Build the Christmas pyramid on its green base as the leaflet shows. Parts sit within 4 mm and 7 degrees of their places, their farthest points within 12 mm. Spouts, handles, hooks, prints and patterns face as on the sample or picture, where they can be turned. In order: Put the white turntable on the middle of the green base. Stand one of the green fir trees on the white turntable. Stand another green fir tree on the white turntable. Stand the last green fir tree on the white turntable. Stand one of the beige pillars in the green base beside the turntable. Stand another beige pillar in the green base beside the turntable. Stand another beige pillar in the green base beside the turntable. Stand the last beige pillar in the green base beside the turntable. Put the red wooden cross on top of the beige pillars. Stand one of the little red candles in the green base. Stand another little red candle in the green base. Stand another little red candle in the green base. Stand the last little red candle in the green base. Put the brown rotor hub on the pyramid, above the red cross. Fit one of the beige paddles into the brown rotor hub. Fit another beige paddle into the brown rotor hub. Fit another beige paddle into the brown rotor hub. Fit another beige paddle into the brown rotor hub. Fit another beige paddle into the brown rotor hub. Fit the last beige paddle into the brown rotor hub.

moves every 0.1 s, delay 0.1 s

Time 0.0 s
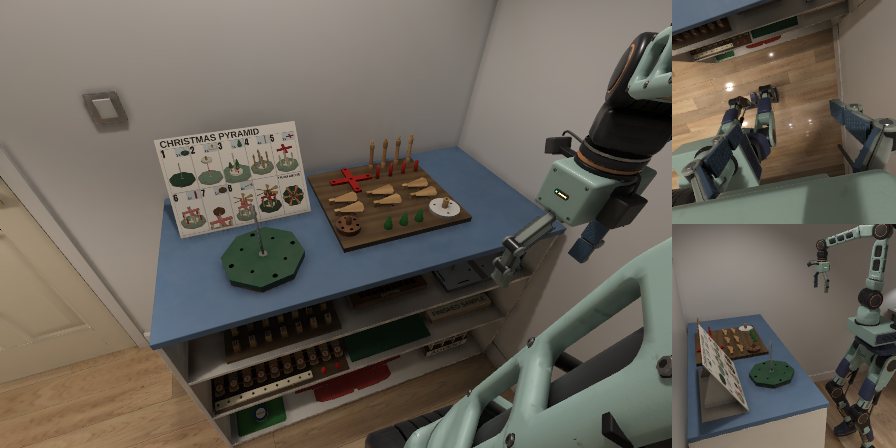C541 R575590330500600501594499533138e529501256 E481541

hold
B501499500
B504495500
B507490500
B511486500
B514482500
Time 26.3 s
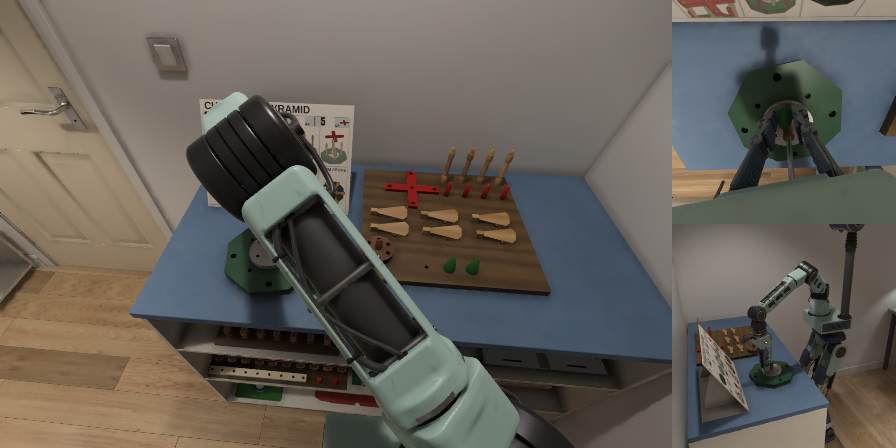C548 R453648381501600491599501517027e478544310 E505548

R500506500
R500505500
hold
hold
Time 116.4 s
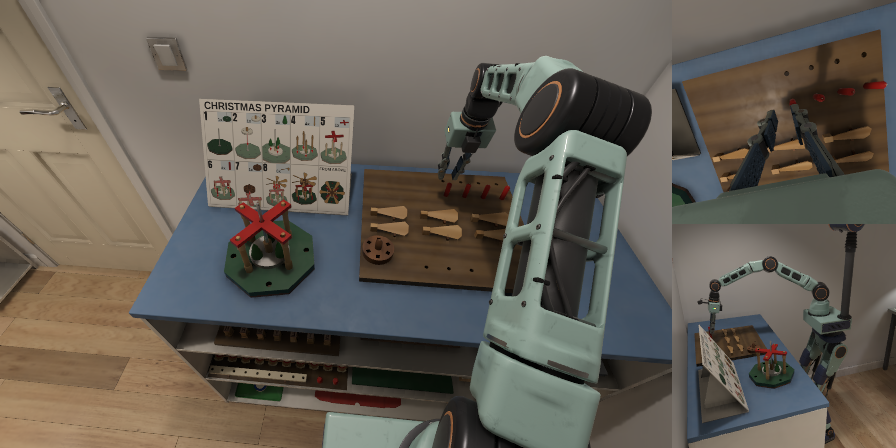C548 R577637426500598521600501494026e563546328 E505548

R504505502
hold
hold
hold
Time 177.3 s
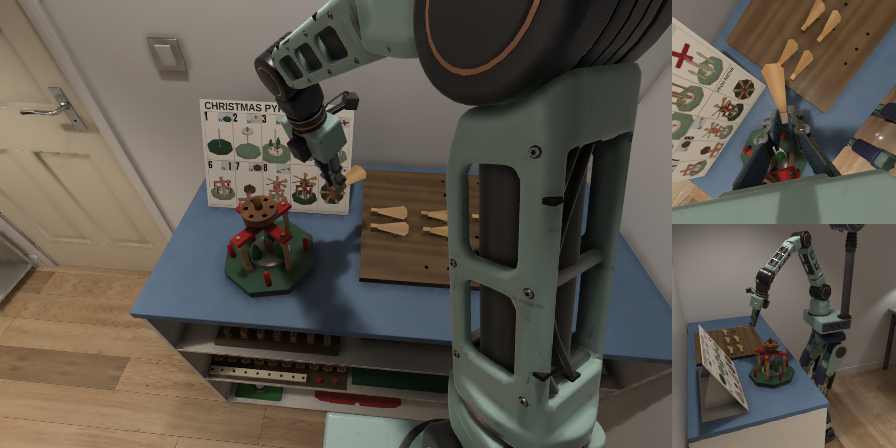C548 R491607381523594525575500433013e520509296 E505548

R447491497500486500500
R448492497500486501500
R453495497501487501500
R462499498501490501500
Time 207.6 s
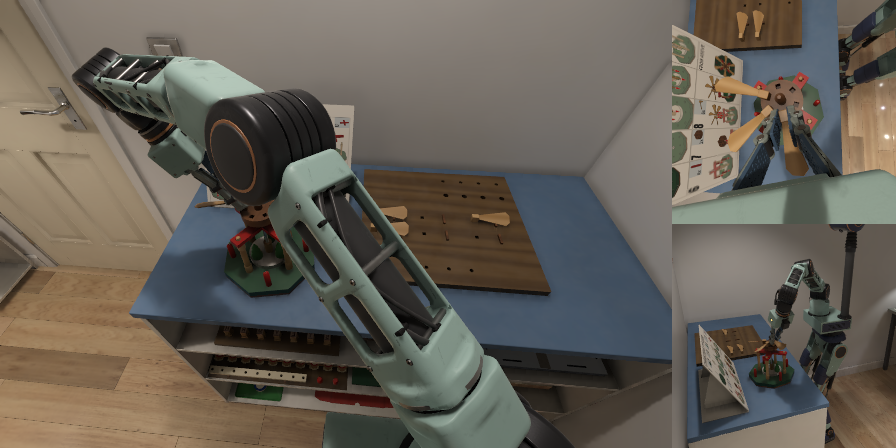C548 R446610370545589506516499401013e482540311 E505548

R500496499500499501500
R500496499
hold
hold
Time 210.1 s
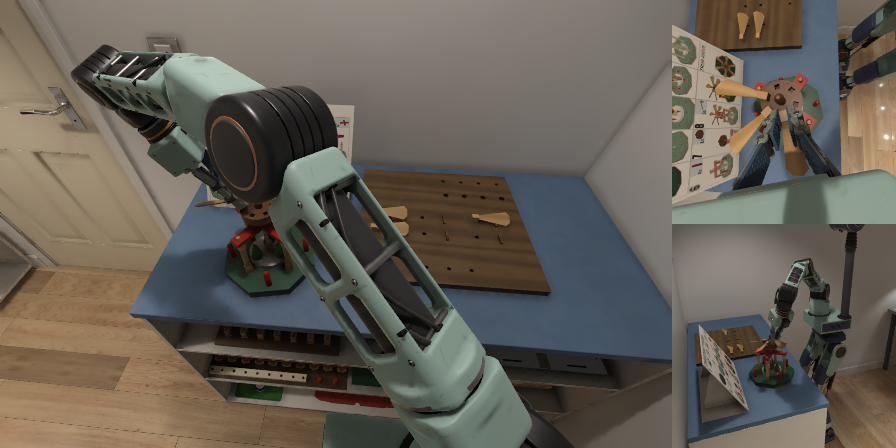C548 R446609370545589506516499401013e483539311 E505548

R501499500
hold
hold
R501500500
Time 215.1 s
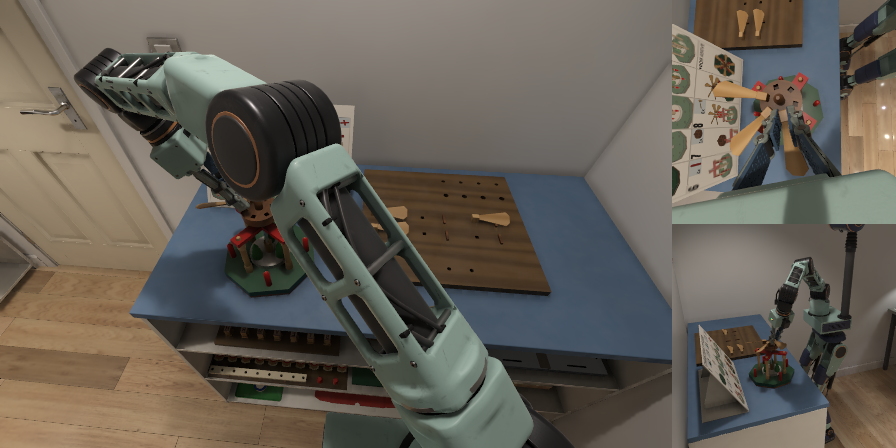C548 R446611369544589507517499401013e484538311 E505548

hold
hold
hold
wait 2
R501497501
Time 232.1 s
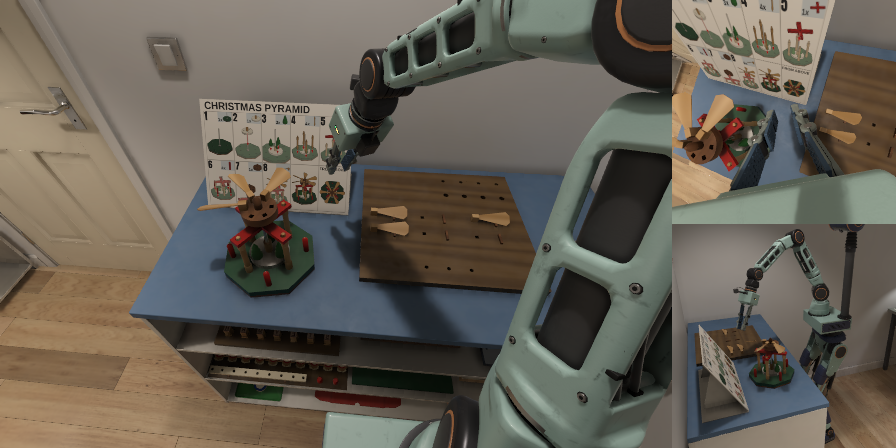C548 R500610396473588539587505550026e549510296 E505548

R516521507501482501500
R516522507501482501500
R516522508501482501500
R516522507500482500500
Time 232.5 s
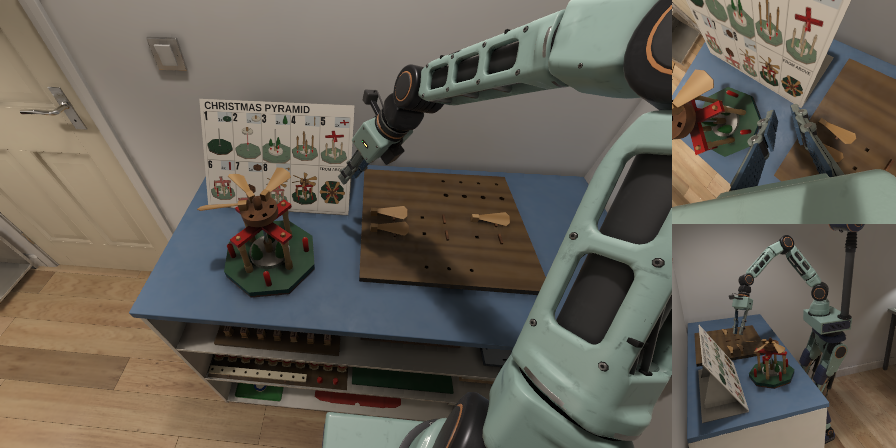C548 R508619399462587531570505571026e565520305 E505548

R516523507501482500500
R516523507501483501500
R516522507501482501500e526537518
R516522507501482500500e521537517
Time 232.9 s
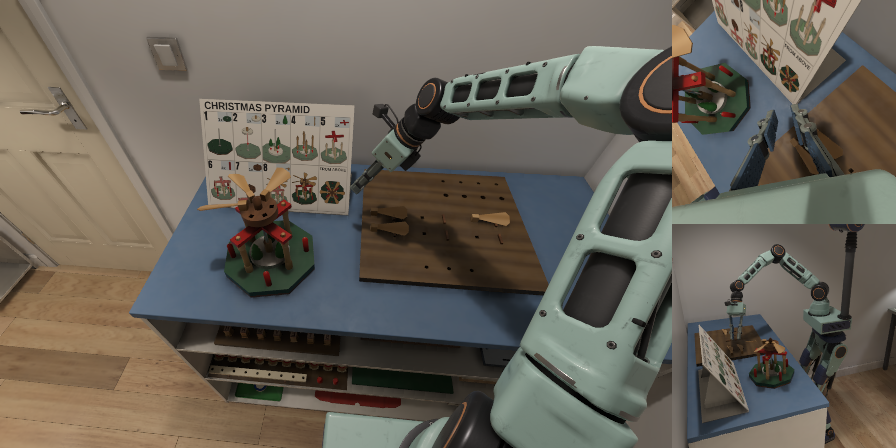C548 R515629403454587520548505588026e577535313 E505548

R516523507501483500500
R516523507501483500500
R516523507501483501500
R514522507501484500500
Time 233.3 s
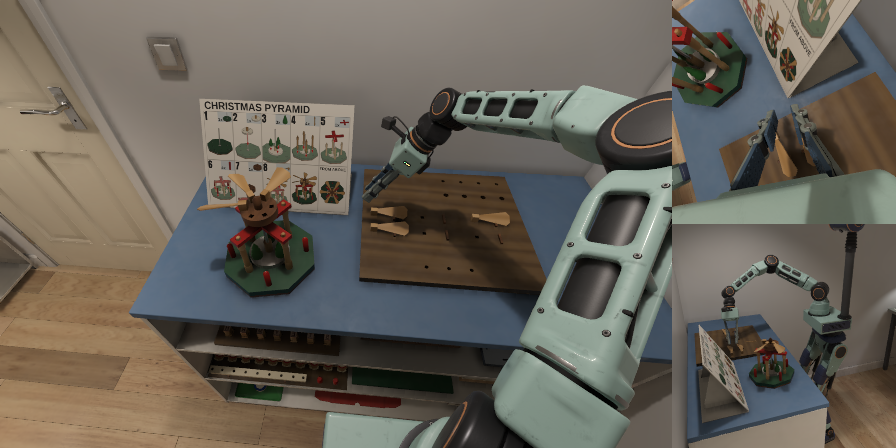C548 R523639406450586508523504597026e582551320 E505548

R511520505501487500500
R507517503500492500500
R504513502500496500500
R501507501
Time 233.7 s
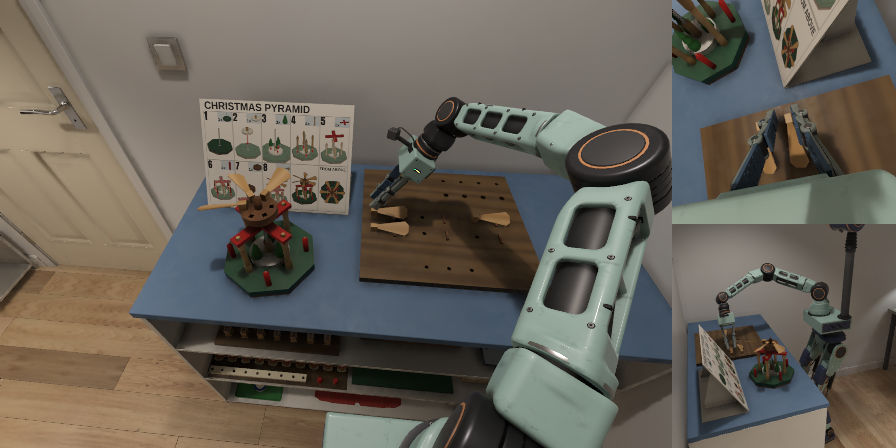C548 R526647407449586502509504600026e582561325 E505548

hold
hold
hold
R501503500
R501507500
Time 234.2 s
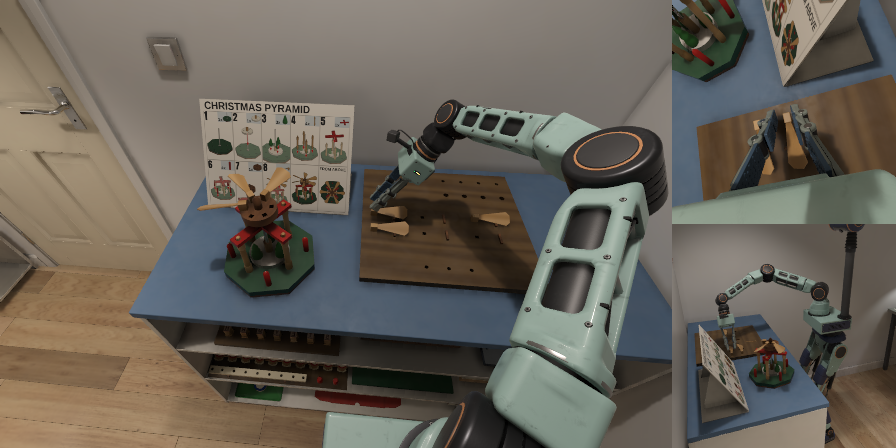C548 R526647408449586502509503600026e582561325 E505548

R501511500
R500513501
R500511500
R500508500
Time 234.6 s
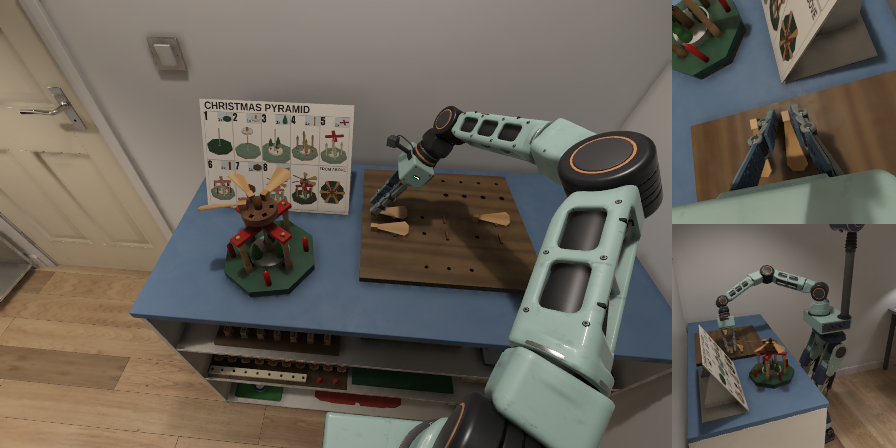C548 R526652408449586502509504600026e582564326 E505548

hold
hold
R500500500501500500474
hold
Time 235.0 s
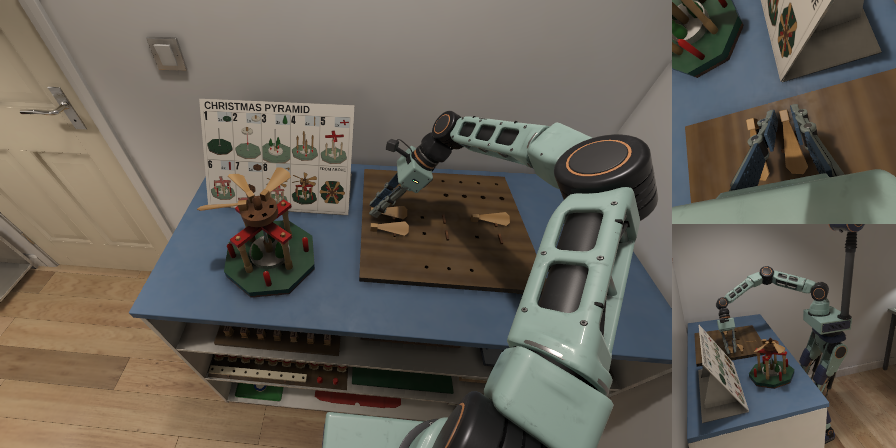C548 R527654408449586502509503600026e582564326 E505548

hold
hold
hold
hold
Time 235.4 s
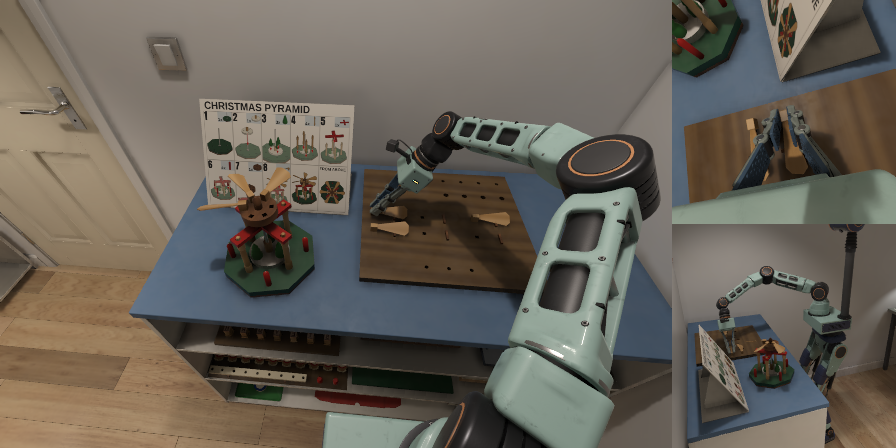C548 R527654408449586502509503600013e582564326 E505548

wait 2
R500494500
R500488500
R497479498500502499500
R493473496500505500500
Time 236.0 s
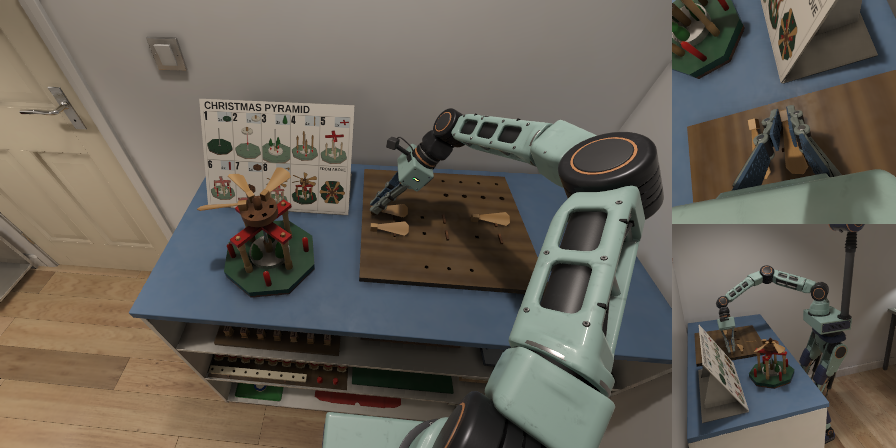C548 R526650407449586503510503600013e582560324 E505548

R487473493499509500500
R481477489499513500500
R477480487500516500500
R476481485500517500500
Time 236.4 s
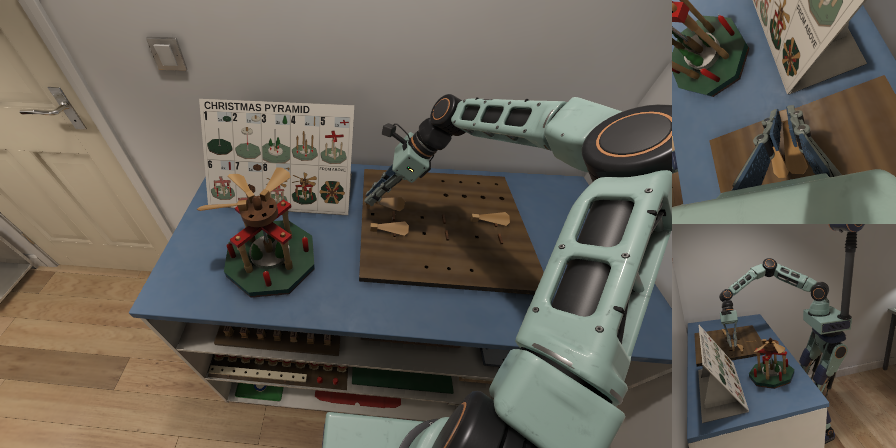C548 R520639404451586511526503597013e581546318 E505548

R476482485500518500500
R476483486499518500500
R476482485499518500500
R476482485500517500500
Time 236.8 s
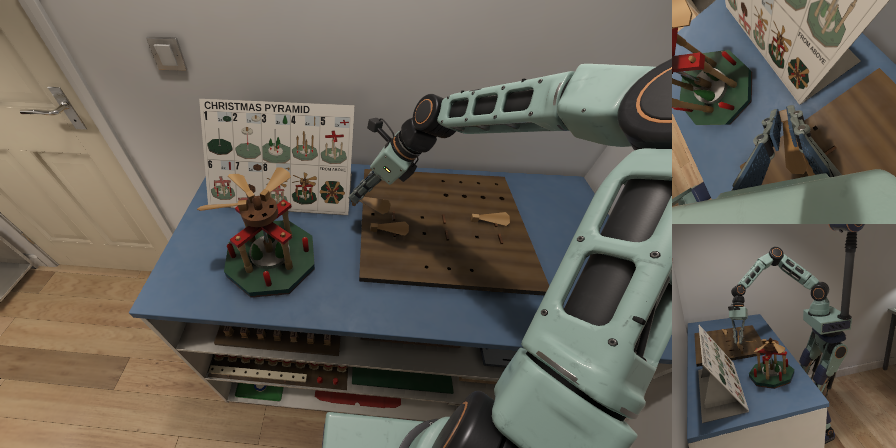C548 R509631397456586524551503586013e572529310 E505548

R476482485500517499500
R476482486499518499500
R475482486499518499500
R475483486500517499500
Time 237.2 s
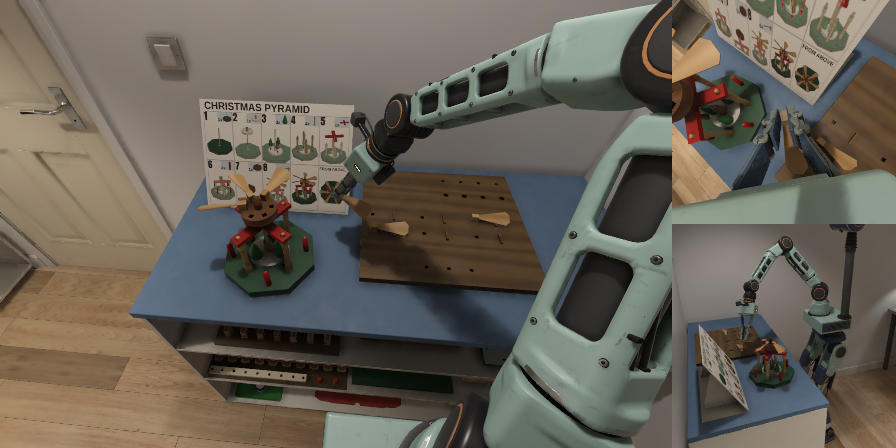C548 R498623391464587535572502569013e555514300 E505548

R476482485500517499500
R476482486500518500500
R476482486500518500500
R476483486500518499500
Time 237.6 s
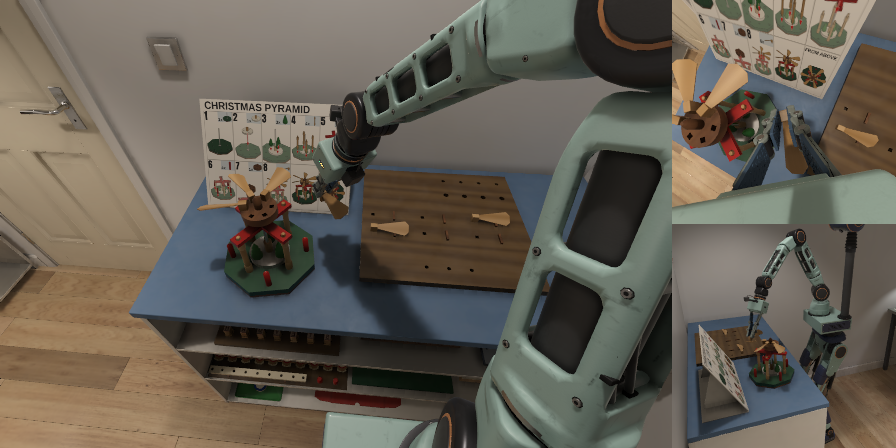C548 R487615385475586543588502548013e535505289 E505548

R476483485499518499500
R474482485500518499500
R475482486500517499500
R475482486500518500500
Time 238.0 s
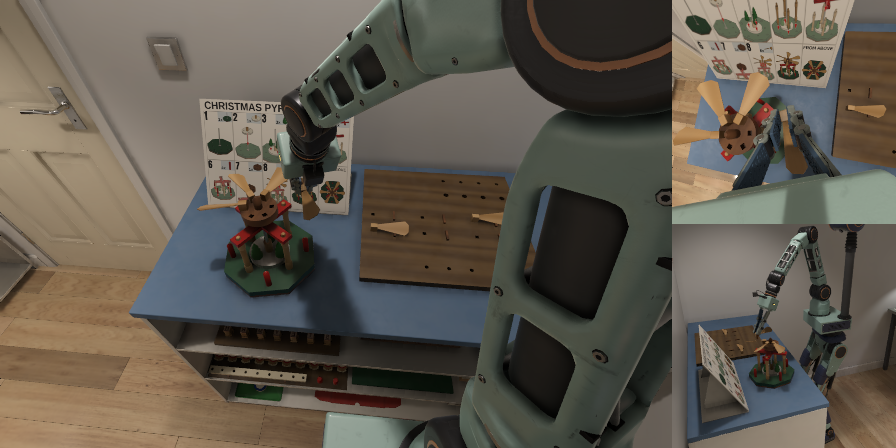C548 R476608378488587548597501523013e524502280 E505548

R475482485500518500500
R474483485500518500500
R475483485500518500500e487503504
R476484486500518499500
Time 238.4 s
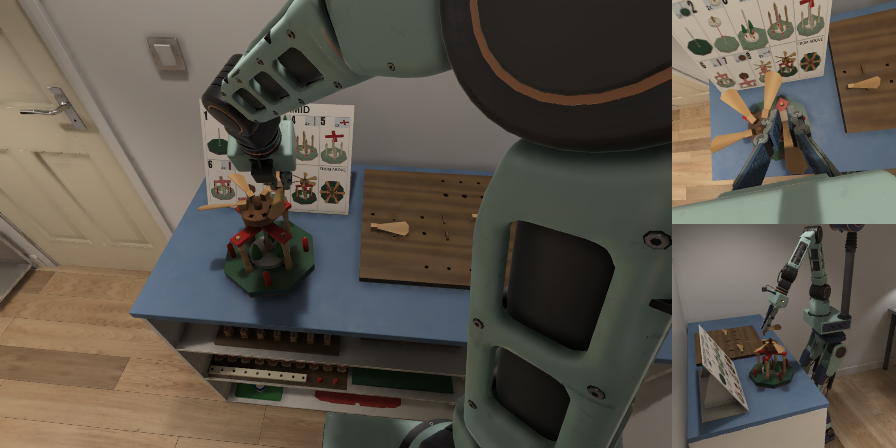C548 R465599371501587550600501496013e518502279 E505548

R475485486500518499500
R475488486500517500500
R479497487500514500500
R484507490500511500500
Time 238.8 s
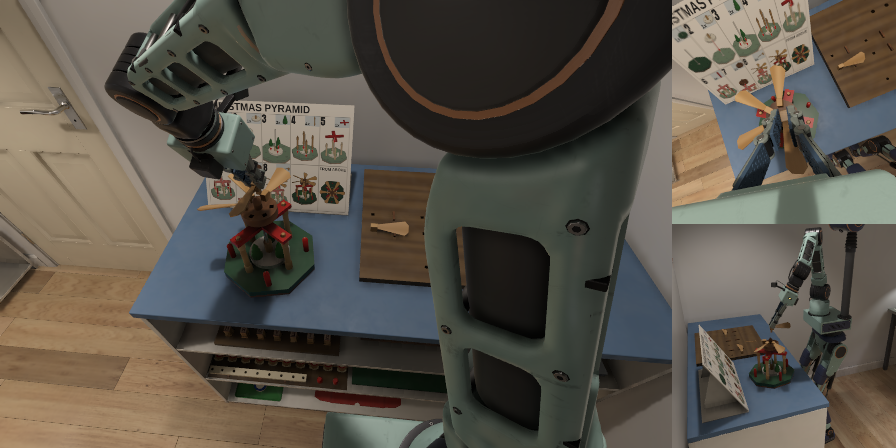C548 R455593365515587548595501470013e510505282 E505548

R490518494500507500500
R494526497500504500500
R498523498
R500516499
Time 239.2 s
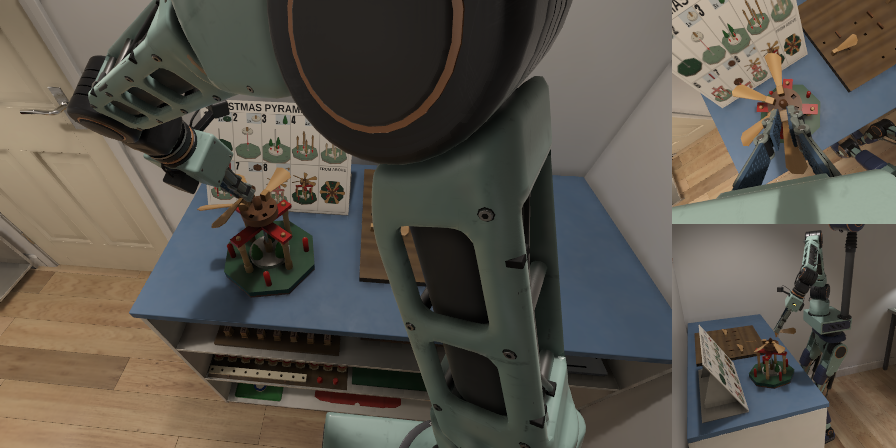C548 R450602362520586546592500460013e504509286 E505548

R501507500
hold
R500500500
hold
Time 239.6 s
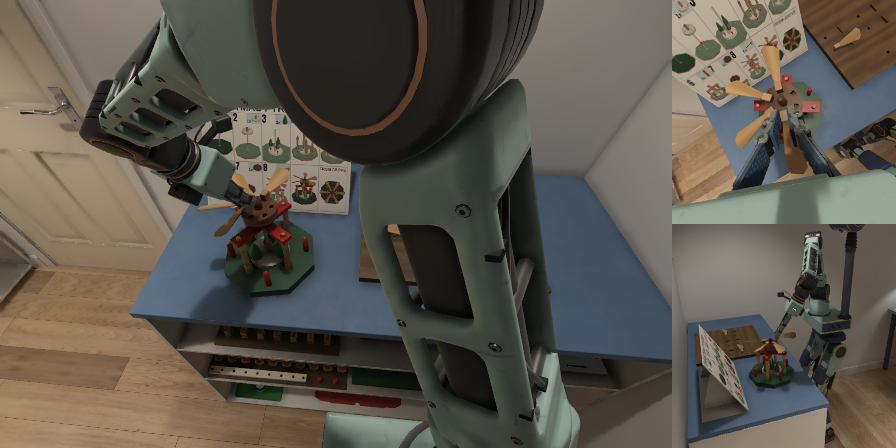C548 R450605362519586546592500461013e504509286 E505548

hold
R500502500501500500500
R500504501
R500506501
R500507500500500501500
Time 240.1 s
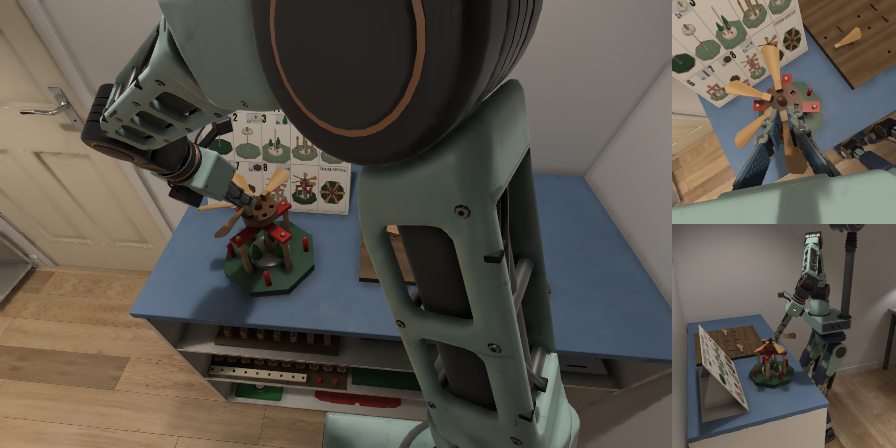C548 R450606363519586547592501461013e503509286 E505548

R500508500
R500508500
R500510500
R499512499
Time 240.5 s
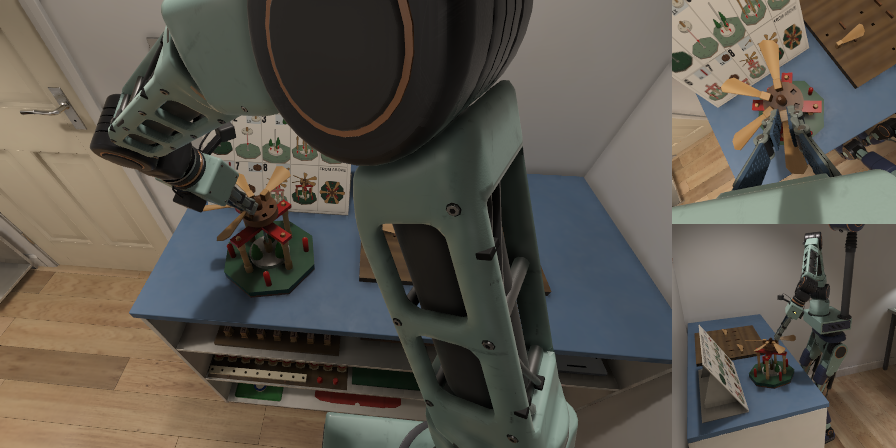C548 R450609363519586547592502461013e503510287 E505548

R499513499
R499513499
hold
R499509500
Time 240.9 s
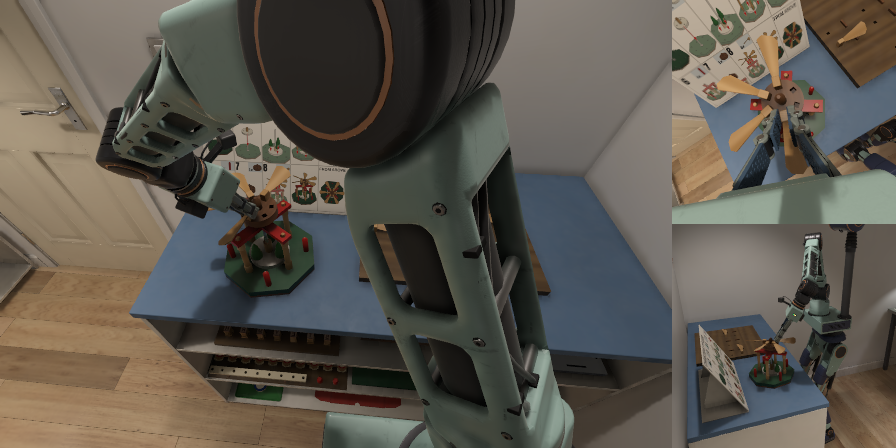C548 R450611363519585549592502461013e501510288 E505548

hold
hold
R500506500
R500503500
R500500500
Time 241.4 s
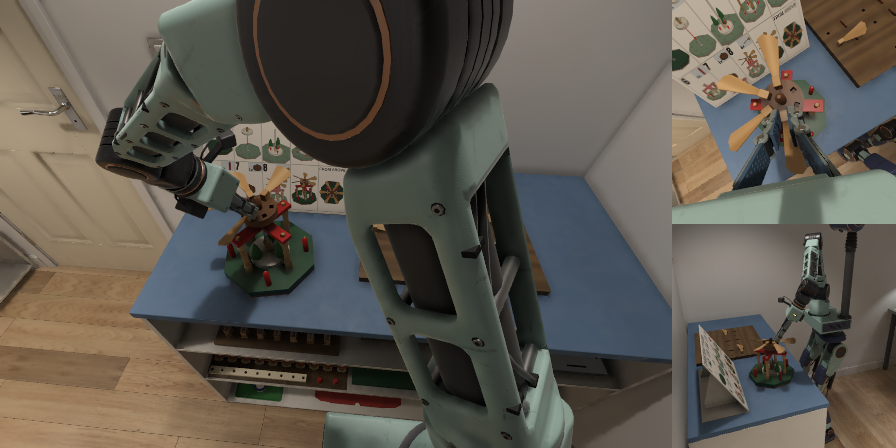C548 R450611363519586548592502461013e502510288 E505548

R500497499
hold
R499497500
hold
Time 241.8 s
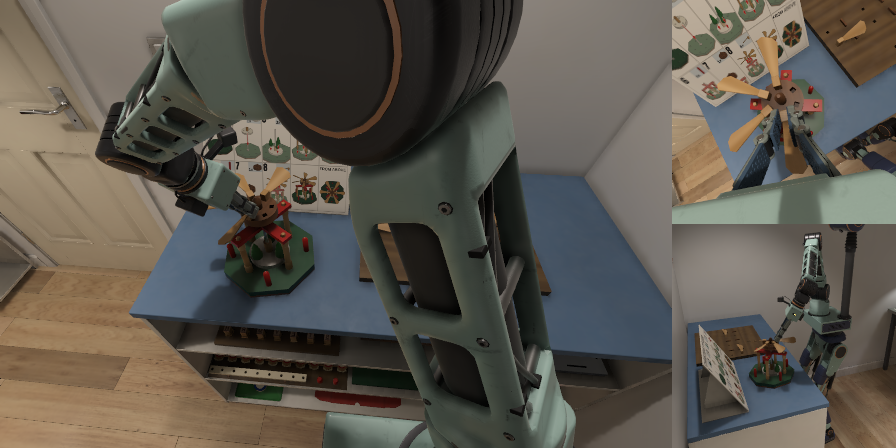C548 R451611363519586547592502461013e502510287 E505548

hold
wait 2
R500501499
R500502499500500500510
R500501499500500500504
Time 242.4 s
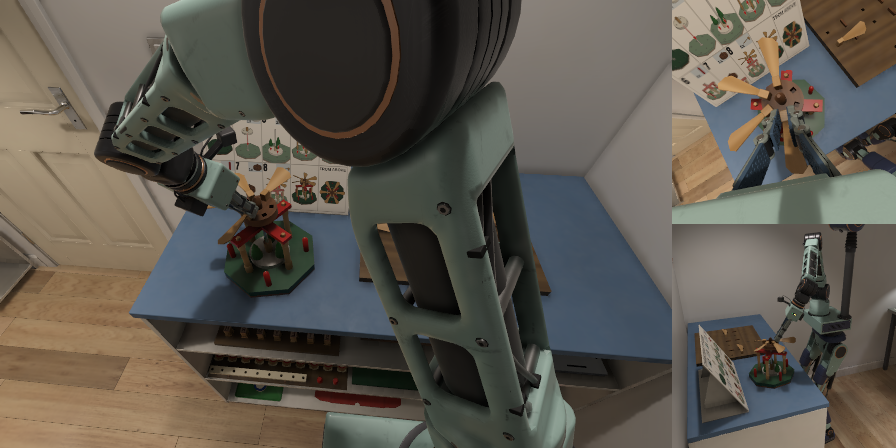C548 R450611363519586547592502461015e502510287 E505548

R500500500
hold
hold
hold
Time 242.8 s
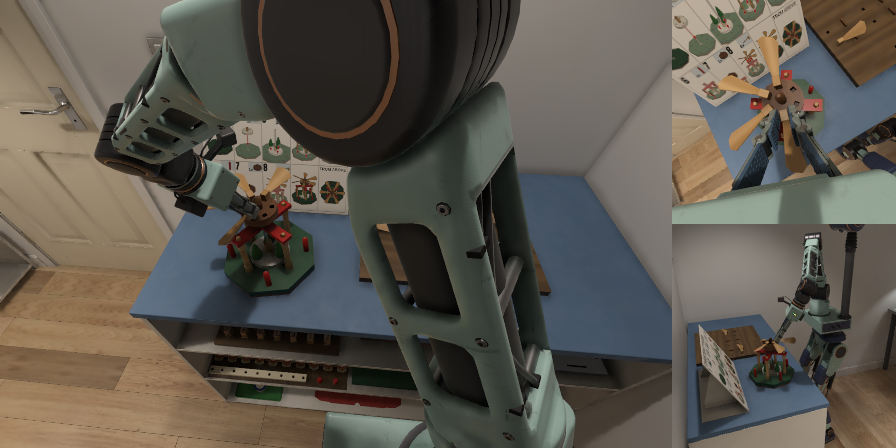C548 R450611363519586547592502461017e502510287 E505548

R500495500
R500488500
R503481500500498500500
R507477500500496500500
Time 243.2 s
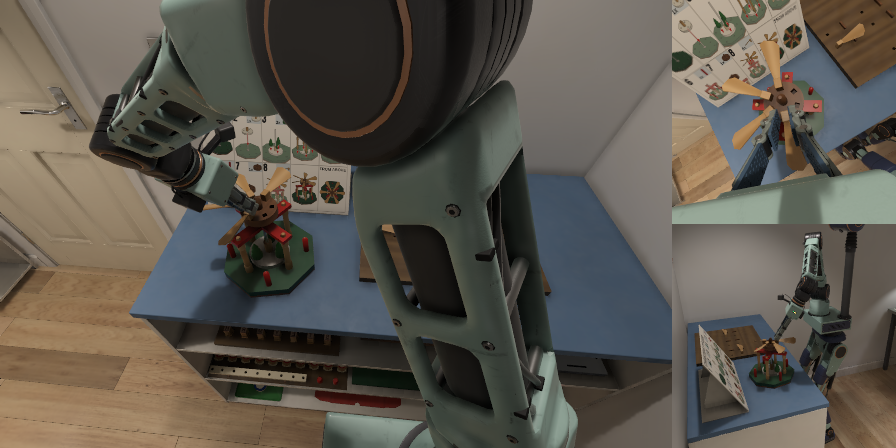C548 R451606363518586547592502462017e504509286 E505548

R514481500500492500500
R519490501500488500509
R524499501500485500500
R527505501499484500500
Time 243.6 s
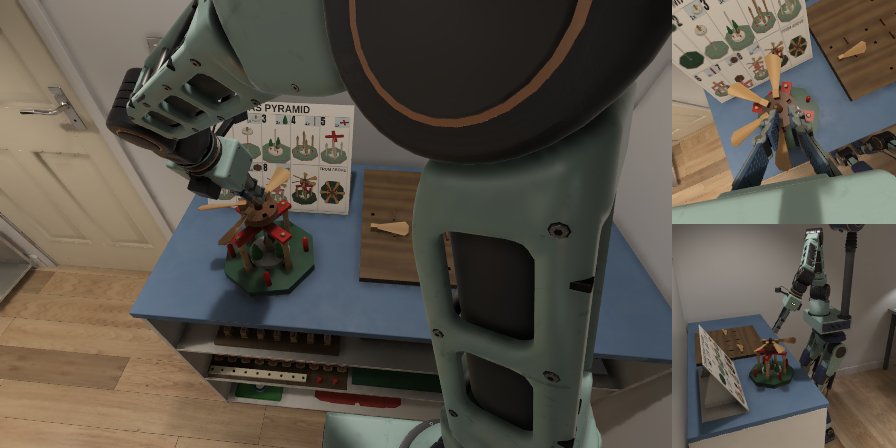C548 R459601363510586550598502478025e514503279 E505548

R528507501499483500500
R527508501500482501500
R527508500500482501500
R527508501500483500500
